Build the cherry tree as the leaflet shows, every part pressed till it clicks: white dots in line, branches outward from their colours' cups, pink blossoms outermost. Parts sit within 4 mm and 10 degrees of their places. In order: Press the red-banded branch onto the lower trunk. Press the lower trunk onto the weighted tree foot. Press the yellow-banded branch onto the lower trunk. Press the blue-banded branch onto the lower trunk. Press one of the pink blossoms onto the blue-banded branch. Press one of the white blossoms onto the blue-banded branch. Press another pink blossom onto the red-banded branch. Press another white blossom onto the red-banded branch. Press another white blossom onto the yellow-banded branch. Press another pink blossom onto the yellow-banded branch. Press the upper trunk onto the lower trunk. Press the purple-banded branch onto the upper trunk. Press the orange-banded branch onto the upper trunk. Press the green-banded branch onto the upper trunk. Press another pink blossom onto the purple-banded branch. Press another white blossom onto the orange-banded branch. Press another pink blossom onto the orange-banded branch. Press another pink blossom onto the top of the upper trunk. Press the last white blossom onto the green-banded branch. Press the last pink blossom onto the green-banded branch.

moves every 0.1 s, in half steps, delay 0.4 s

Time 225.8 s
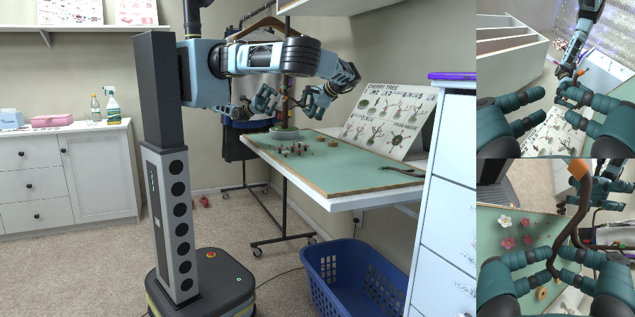C516 R563536544448555565492421560005t519489607i519510608m481511608r481487608e545492451 L539524555562458433487578439024t519520609i519480609m481480609r481520609e455533647

Re510496508
hold
hold
hold
L509492488502496498500
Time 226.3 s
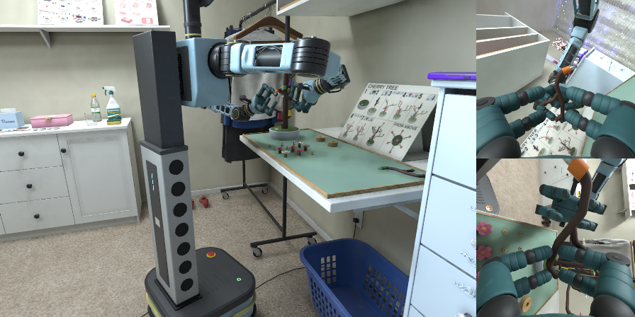C516 R555530557437542566488412545005t519489607i519510608m481511608r481487608e550492457 L539524555562458433487578439024t519520609i519480609m481480609r481520609e455532647

L519486475502494496500
L530478461504492496500
L534476457
L532476463502496498500
L523482473
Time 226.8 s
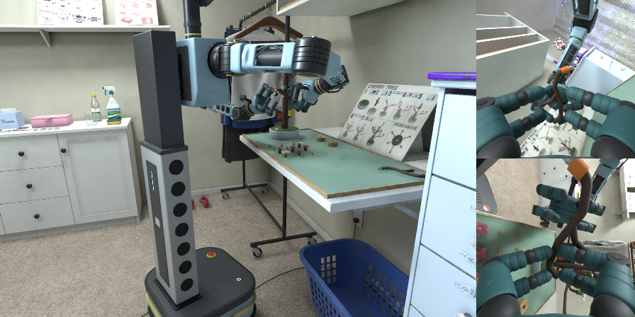C516 R555530557437542566488411545005t519489607i519510608m481511608r481487608e550492457 L541523553562458434489579439024t519520609i519480609m481480609r481520609e456533646

L513488485
hold
hold
Ri500495498m500493495r500507496
hold
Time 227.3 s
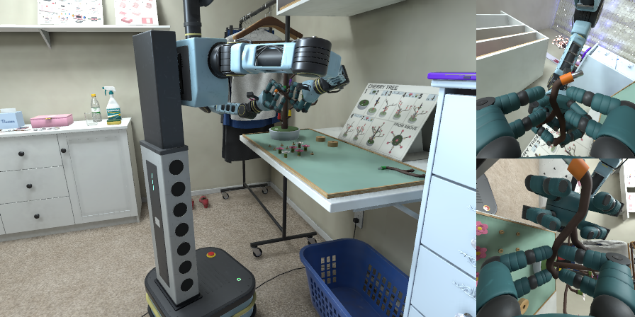C516 R555530557437542566488411545005t519489607i519510608m481511608r481487608e550492457 L547519546563458435491579440024t519520609i519480609m481480609r481520609e462537639

Lt500495500i500505500m500505500r500495500
hold
Lt500495500i500505500m500505500r500495500
Lt500495500i500505500m500505500r500495500
Lt500495500i500505500m500505500r500499500
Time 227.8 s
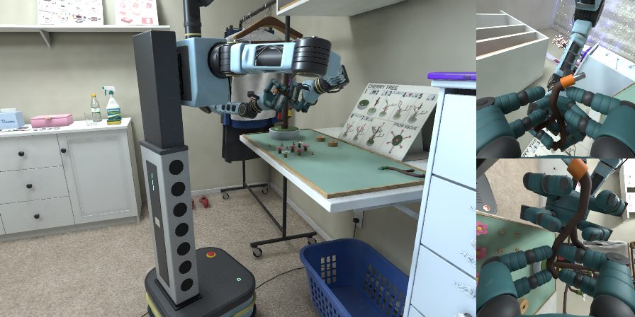C516 R555530557437542566488411545005t519489607i519510609m481511608r481487608e550492457 L548519546564458435491580440020t519518609i519481609m481481609r481518609e462537638

Lt500495500i500505500m500500499r500501500
Lt499500500i500505500m500499499
Lt500498498i500504498m500505497r500495497
Lt500492494i500511491m500514491r500486491
Lt500489491i500514487m500518487r500482486
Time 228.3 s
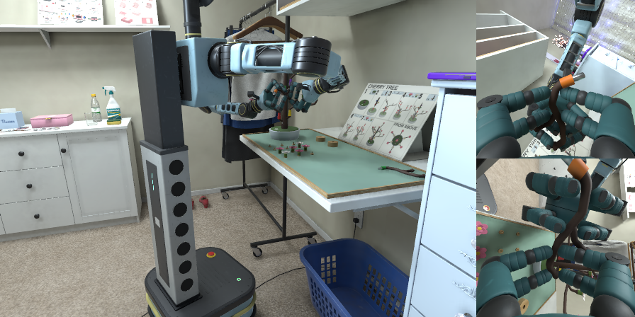C516 R555530557437542566488411545005t519489607i519510609m481511608r481487608e550492457 L548519546564458435491580440008t519512609i519487609m481485610r481516610e462537638

Lm500515489r500484488
Ri500495496 Lt500490492i500515487m500516487r500483486
Lt500490492i500516485m500518485r500481484
Lt500489491i500518483m500519483r500480482
hold
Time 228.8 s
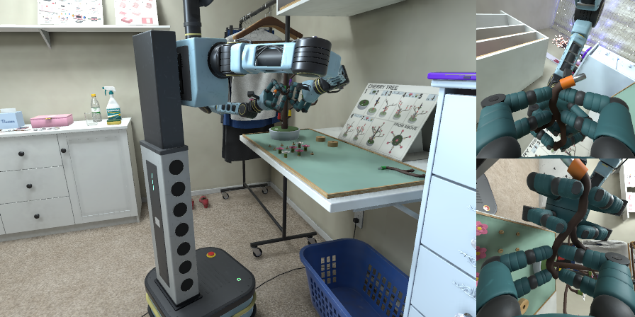C516 R555530557437542566488411545005t519489607i519510609m481511608r481487608e550492457 L548519546564458435492580440004t518510607i519490608m481488608r481514608e462537638

hold
Rt500501499i500497498m500496498r500504498
Rt500499500i500500501m500501500r500500499
Rt500498500i500502500m500502500r500498500
Rt500496500i500504500m500504500r500496500
Rt500493500i500509499m500508500r500493500
Rt500493501i500509500r500492501
Ri500506500r500494501
Ri500504501r500499501
Ri500503501
Ri500503501r500502500
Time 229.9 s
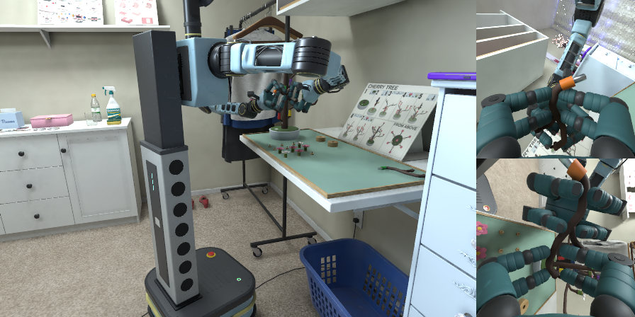C516 R555530557437542566488411545016t519483608i519516609m481516608r481482608e550492457 L548519546564458435491580440003t518509607i519490607m481488608r481513608e461537638

R504494492i500504501 L490502510502500500500
R521482475 L475504525506496500500
R542478454496504500500m500500501 L464502544514490501500
R557480436490510500500i500499500 L463494562522484503500
R567494431482518499500 L471482571530480503500t500489493m500519483
R569510431474524499500 L481472569532478503500
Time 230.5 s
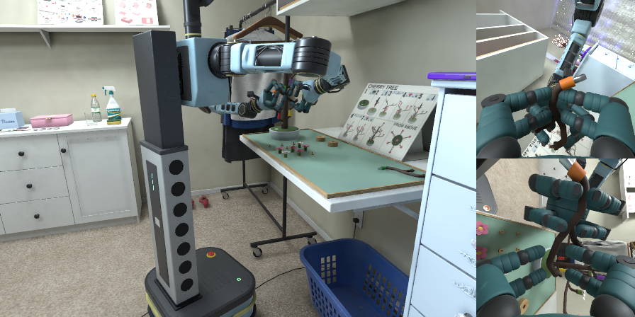C516 R557529555437542566488411545025t519480609i519521609m481520609r481480609e550492456 L546519547564459435492580441003t518509607i519490607m481488608r481513608e460537640

R567526433468528499500 L489468570534478503500e394586415
R565534437466530499500 L499474578534476505500
R563538439466532499500 L508478586534472507500
R561538441466532499500 L516478589532466509500
R561540443466532497500 L520478585530464509500
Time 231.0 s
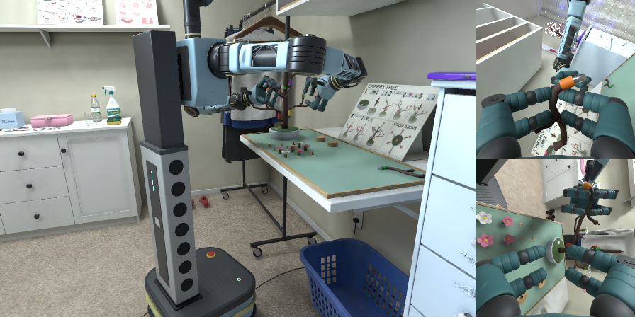C516 R573530540448552567496420560024t519480609i519520609m481520609r481480609e546491452 L541515562575476438496592460003t518509607i519490607m481489608r481513608e440545639

R561542443466532497500 L520476581528462509500
R559542442466534497500 L519476577526462507500
R559542442466534499500 L517478575526462507500
R559542442466534499500 L515478573524460507500
R558544444466532499500 L513478571524460507500
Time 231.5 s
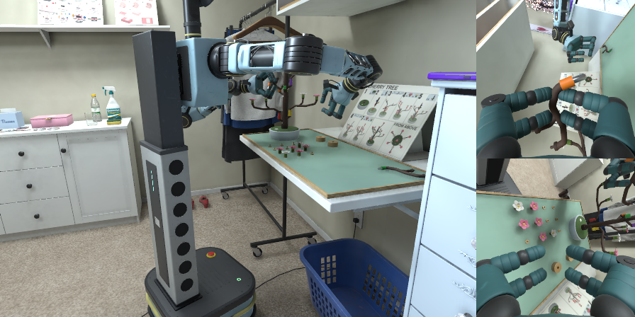C516 R587539527464569563511436576024t519480609i519520609m481520609r481480609e544491450 L545511581589495454497599483003t518509607i519490607m481489608r481513608e433554625

R556544444466532497500 L511480567522460505500
R557544442466532497500 L509482564522460505500
R555544442466532497500 L507482560522460505500
R554544444466534497500 L503482560522458505500
R556546444466534497500 L501482558520458503500
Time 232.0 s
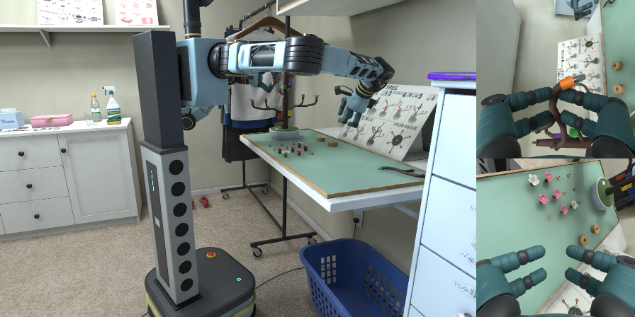C516 R599548516477582553529454584024t519480609i519520609m481520609r481480609e545491451 L548508596597506478494600499003t518509607i519490607m481489608r481513608e438555620

R556546444466534497500 L500484556520458503500
R554544444466532495500 L498484554520458503500
R552544444466532495500e527502527 L498486552520458503500e523500485
R550544444466532495500e529500531 L496486550520458501500e525500473
R552544444466534495500 L496488548520458501500
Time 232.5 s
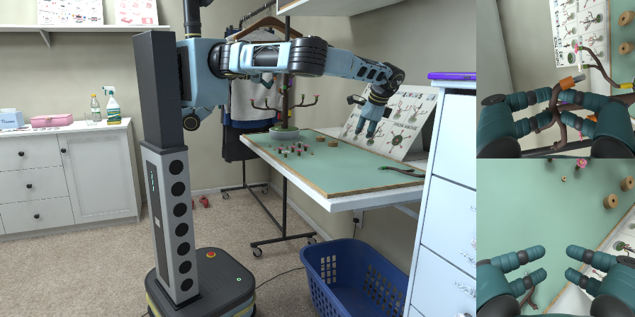C516 R613559502489593534551476583024t519480609i519520609m481520609r481480609e548492455 L549505611599511512487598513003t518509607i519490607m481489608r481513608e444556615

R550542446468532495500 L498490546518458501500
R546540450468530495500 L500490544518458499500
R540534458472526495500 L502492540518458499500
R531526467478522495500 L506494538520458499500
R521516477484516497500 L511498534520460499500
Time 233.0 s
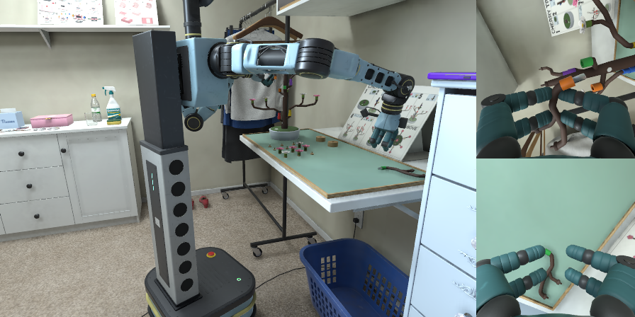C516 R624568491497599515568491573024t519480609i519520609m481520609r481480609e555493462 L549504622591510540480596522003t518509607i519490607m481489608r481513608e449555611

L515502529518462499500
R502502496 L513512521514470499500
R498500500498500498500 L509524512510480498500
R496498500 L504528506506490498500
Lt500490493m500519482r500480481
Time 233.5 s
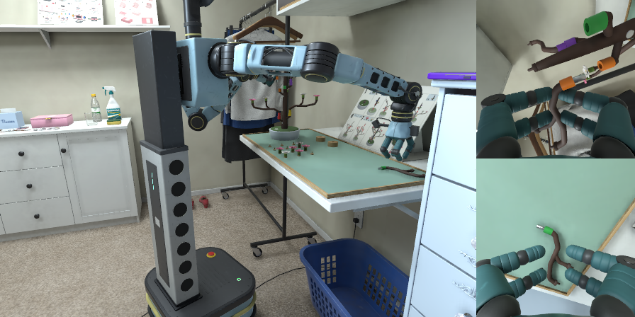C516 R630574484499600501578500563024t519480609i519520609m481520609r481480609e559495469 L550504632575503566472592527003t518509607i519490607m481489608r481513608e454554607

hold
hold
hold
L498502502500498500500
L498502502500496500500
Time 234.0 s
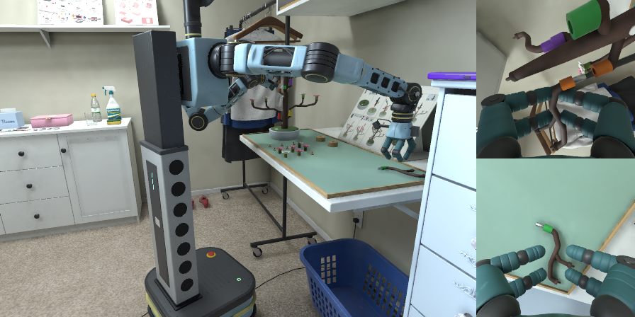C516 R630574484500600500578500563024t519480609i519520609m481520609r481480609e559495468 L552508633568499573470591529003t518509607i519490607m481489608r481513608e454554607

L500504504502494500500
L500504504502494500500
L500506504502494500500
L498506502502494500500
L498508502
L498512500
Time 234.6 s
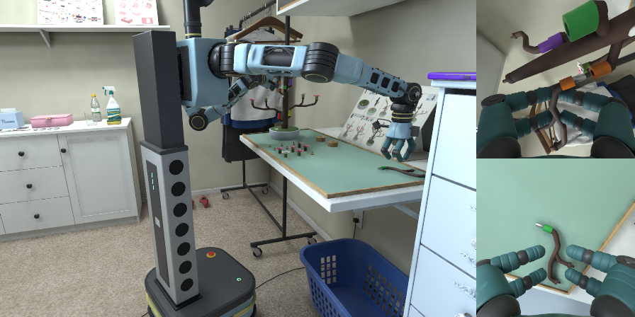C516 R631574484500600500578500563024t519480609i519520609m481520609r481480609e559495468 L552509634566499575469591529003t518509607i519490607m481489608r481513608e455554606

L496514502
L496514502
hold
hold
L500510500
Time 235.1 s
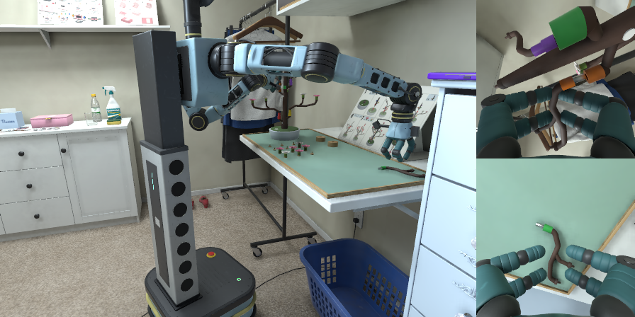C516 R630574484500600500578500563024t519480609i519520609m481520609r481480609e559495468 L552511634564498577469590529003t518509607i519490608m481489607r481513608e455554606

Li500519482
hold
L500506500
L500502500
L500496500
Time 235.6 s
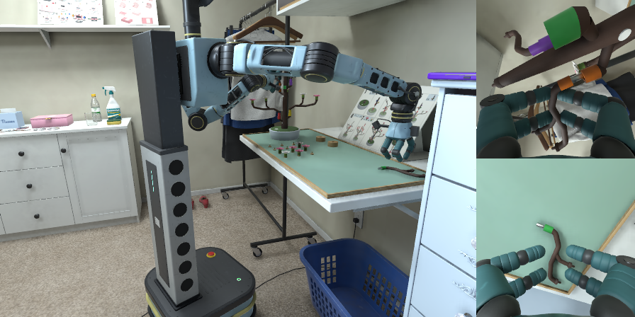C516 R630574484500600500578500563024t519480609i519520609m481520609r481480609e559495469 L552511634564498577469591528002t518508607i519489608m481489607r481513608e454554606

L500494500502502506500
L500494498504502510500
hold
L496498500502500506500
L496502502
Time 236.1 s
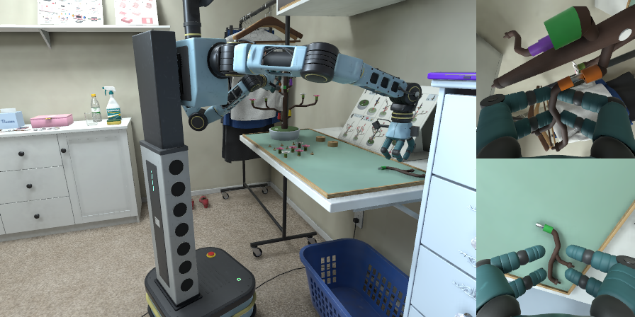C516 R631574484500600500578500563024t519480609i519520609m481520609r481480609e559495469 L553511634565499576467590528002t518508607i519490608m481489607r481513608e455554606

L496506502
L498508500
L496508500
L496506500
hold
